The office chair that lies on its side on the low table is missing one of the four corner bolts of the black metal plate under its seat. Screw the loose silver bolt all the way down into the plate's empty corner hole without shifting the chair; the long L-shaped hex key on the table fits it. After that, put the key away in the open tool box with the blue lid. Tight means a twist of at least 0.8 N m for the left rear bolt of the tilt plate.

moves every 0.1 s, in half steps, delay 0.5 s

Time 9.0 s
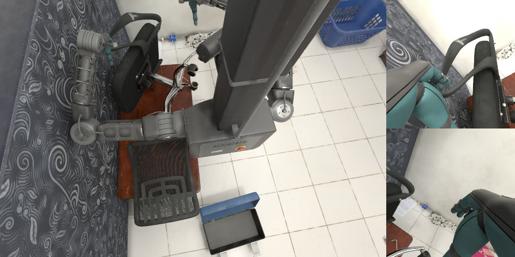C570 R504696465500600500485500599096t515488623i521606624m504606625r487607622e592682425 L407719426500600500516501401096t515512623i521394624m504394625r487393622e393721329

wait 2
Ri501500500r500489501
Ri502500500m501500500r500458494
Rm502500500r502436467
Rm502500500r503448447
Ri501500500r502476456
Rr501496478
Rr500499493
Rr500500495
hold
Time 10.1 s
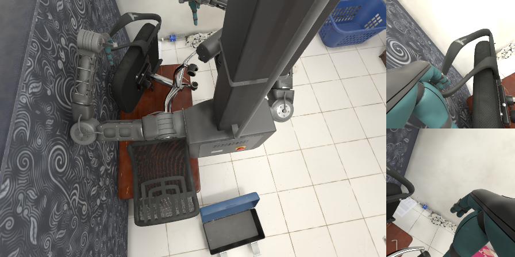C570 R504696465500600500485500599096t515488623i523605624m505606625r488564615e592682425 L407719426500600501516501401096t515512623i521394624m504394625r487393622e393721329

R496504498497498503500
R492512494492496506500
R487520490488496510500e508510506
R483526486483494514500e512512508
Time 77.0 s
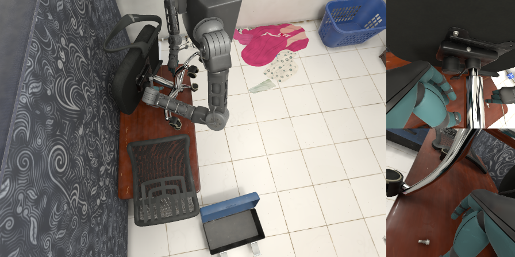C570 R471853493502600500475500403052t516501624i515592626m507544575r490540566e466738577 L453793421553563558583446483022t515471624i521434626m504434625r488434622e532745355

R503512500500492494500t500509500
R502510499499492493500t500508500i500494500
R499510498499494493500t500501499i500495499m500500499
R500510500499494493500t500505499i501490498m500500497r500500497
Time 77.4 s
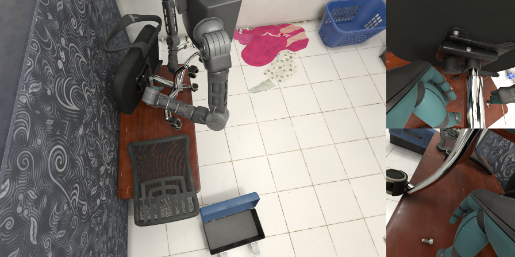C570 R471855493506600499479501402030t516516624i515579626m507544575r490540566e463739575 L453793421553563558583446483022t515471624i521434626m504434625r488434622e532745355

R500510500500494494500t500501499i500497499m499500500r501500500
R500512500498492494500t500506499i500495499m500500499r500500499
R502512499498494494500t499500501i499504501m500500502r500500502
R503512500499494493500t500501500i500499500m500500501r499500500
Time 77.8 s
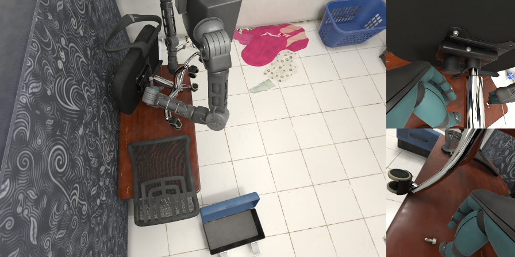C570 R472857493510599499484501401014t516527625i515567626m507544575r490540566e460740573 L453793421553563558583446483022t515471624i521434626m504434625r488434622e532745355

R503510500500494494500t499498501i499504501r500500501
R497510500500492494500t500499500
R499510498499492493500
R500512500499494493500i500501500
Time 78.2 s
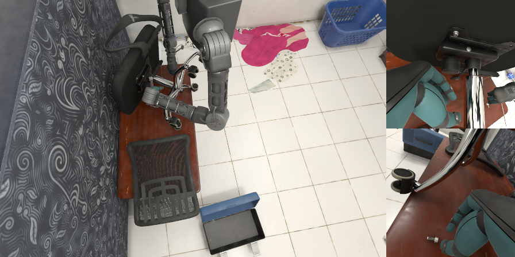C570 R472860493515599499489500401006t516531623i516560624m506544573r490540565e456741570 L453793421553563558583446483022t515471624i521434626m504434625r488434622e532745354

R503510500498494494500
R503508500499494496500
R502506499500496497500
R499504498500498497500
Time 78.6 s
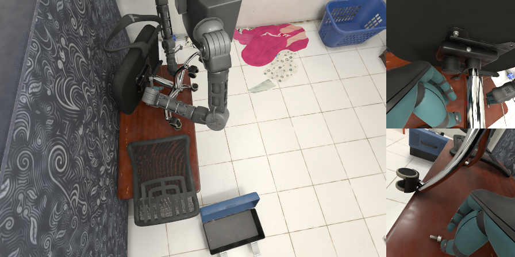C570 R472862493520598500494501400009t515530624i515564625m506544574r490540566e452741567 L453793421553563558583446483022t515471624i521434626m504434625r488434622e532745355

hold
hold
hold
R504506499500498500500
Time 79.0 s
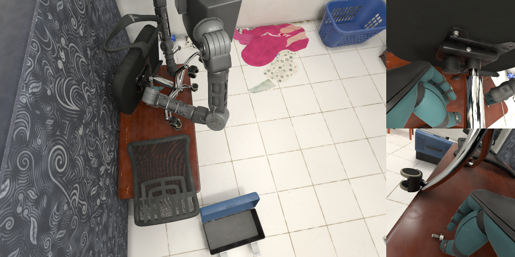C570 R472863493523597499498500400009t515529624i515564625m506544574r490540566e452742565 L453793421553563558583446483022t515471624i521434626m504434625r488434622e532745354

R509512498500496500500
R509516498
R504516499
R501514502
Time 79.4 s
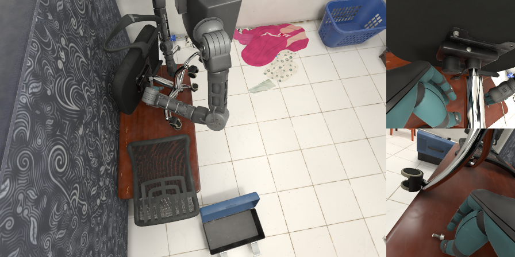C570 R472864492524597500499500400009t515529624i515564625m506544574r490540566e451742564 L453793421553563558583446483022t515471624i521434626m504434625r488434622e532745355

R500510500
R499508498
R499510498
R500510500t499500501
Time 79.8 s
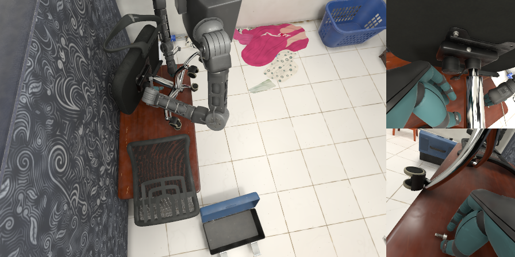C570 R474866492524597500500500400009t515529624i515564625m506544574r490540566e452744562 L453793421553563558583446483022t515471624i521434626m504434625r488434622e532745355

hold
hold
R502506499i499501500
R502502499498500501500t497499500
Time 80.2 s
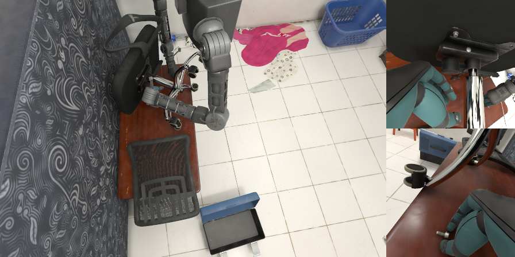C570 R474868492525597500500500400009t516529624i515564625m506544574r490540566e453745561 L453793422553563558583446483022t515471624i521434626m504434625r488434622e532745354

Rt497498500
hold
R500502500
hold
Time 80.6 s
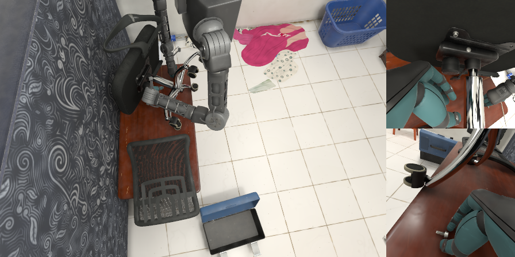C570 R473868492525597501500500400008t517530624i515564625m506544574r490540566e452745561 L453793422553563558583446483022t515471624i521434626m504434625r488434622e532745355

Rt499504500i501496500
hold
Rt500505500i501496500
Rt500505500i500496500
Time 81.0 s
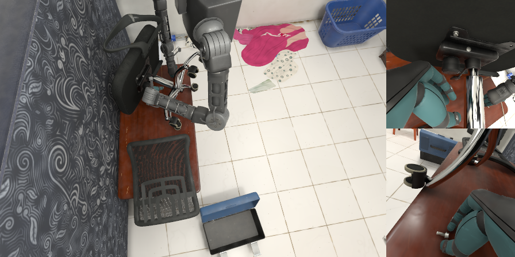C570 R474867492524597500500500400009t515529624i515564625m506544574r490540566e453745562 L453793421553563558583446483022t515471624i521434626m504434625r488434622e532745355

Rt500506500i500496500
Ri500496500
Rt499507499i500495500
Rt499508499i500495500
Rt500506498i501497499
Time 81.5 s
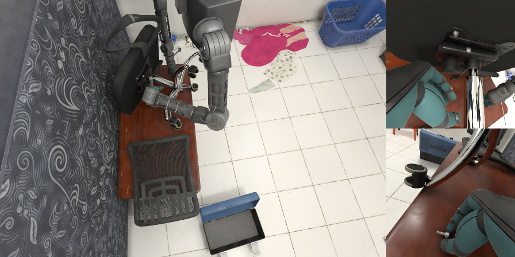C570 R474867493524597500500500400006t515531625i516561625m506544574r490540566e453745562 L453793422553563558583446483022t515471624i521434626m504434625r488434622e532745354

Rt500510497i501493497m500500497r500500498
Rr500500497
Rt500510497i501491497m500500497
Rm500500497r500500497
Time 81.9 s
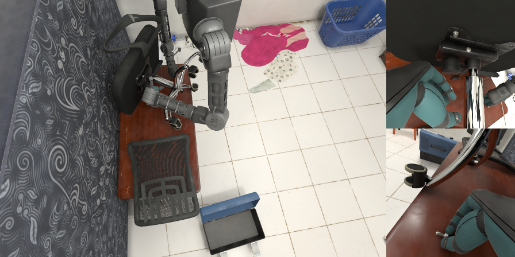C570 R474867493524597500500500400001t516534625i516557626m506544574r490540566e453745562 L453793422553563558583446483022t515471624i521434626m504434625r488434622e532745355

hold
Ri501492498m500500497r500500497
hold
Rm500500497r500500497
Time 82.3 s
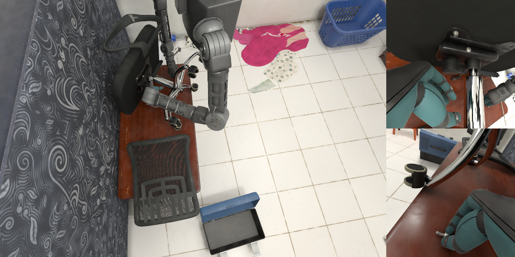C570 R474867492524597500500500400000t516536625i516556625m506544572r490540564e453745562 L453793421553563558583446483022t515471624i521434626m504434625r488434622e532745355

hold
Rm500500497r500501498
hold
hold
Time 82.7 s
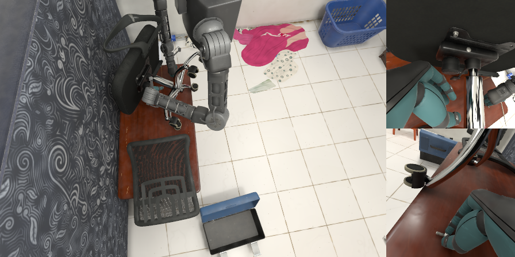C570 R474867492524597500500500400000t516536625i516556626m506544569r490540561e453745562 L453793421553563558583446483022t515471624i521434626m504434625r488434622e532745355

R502498499m500501499r500502499
R502494499
R502492499
R500492500t501504499i501496498r500500501
Ri500500499m500499502
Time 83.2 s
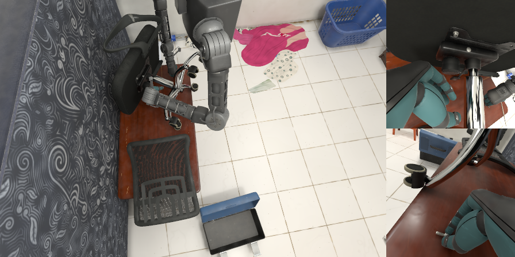C570 R474867492524597500500500400000t515536625i516556626m506544565r490541558e453745562 L453793421553563558583446483022t515471624i521434626m504434625r488434622e532745355

Rt500501500r500499502
Ri500499500m500499503r500499502
Rt500502500
R501500502t500492501i499506501m500500504r500499506
